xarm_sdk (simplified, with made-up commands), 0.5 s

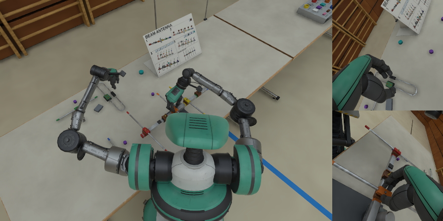R 503 79 132, -1 1 -100, -68 73 1, 13, tips 15 33 124, 23 60 126, 6 61 125, -10 43 56, -22 42 51. L 575 411 238, 0 -1 -100, -100 -1 0, 28, tips 15 -25 124, 24 -68 126, 6 -69 125, -10 -41 66, -21 -39 60. Base. Camera -261 75 1157, 59 4 -81, 5 -100 -2
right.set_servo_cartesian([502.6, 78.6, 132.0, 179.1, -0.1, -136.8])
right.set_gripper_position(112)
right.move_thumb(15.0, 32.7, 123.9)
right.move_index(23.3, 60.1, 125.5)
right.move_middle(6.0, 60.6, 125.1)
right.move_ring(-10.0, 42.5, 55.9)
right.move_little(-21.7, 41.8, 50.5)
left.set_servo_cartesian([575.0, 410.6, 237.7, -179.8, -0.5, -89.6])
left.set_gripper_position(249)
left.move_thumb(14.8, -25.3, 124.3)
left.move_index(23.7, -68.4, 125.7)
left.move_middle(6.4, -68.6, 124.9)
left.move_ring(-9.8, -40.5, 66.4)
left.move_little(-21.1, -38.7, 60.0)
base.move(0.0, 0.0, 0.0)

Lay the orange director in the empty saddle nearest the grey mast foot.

right.set_servo_cartesian([504.3, 76.9, 127.5, 179.2, -0.1, -136.8])
right.set_gripper_position(0)
right.move_thumb(17.0, 51.4, 117.0)
right.move_index(21.6, 49.3, 121.7)
right.move_middle(5.8, 51.2, 121.2)
right.move_ring(-10.1, 42.8, 55.6)
right.move_little(-21.3, 41.8, 50.5)
left.set_servo_cartesian([575.0, 410.4, 237.7, -179.8, -0.5, -89.6])
left.move_thumb(14.9, -24.8, 124.3)
left.move_index(23.7, -68.8, 125.7)
left.move_middle(6.4, -69.3, 125.0)
left.move_ring(-9.8, -40.6, 66.4)
left.move_little(-20.8, -38.6, 60.0)
base.move(0.0, -0.1, 0.0)
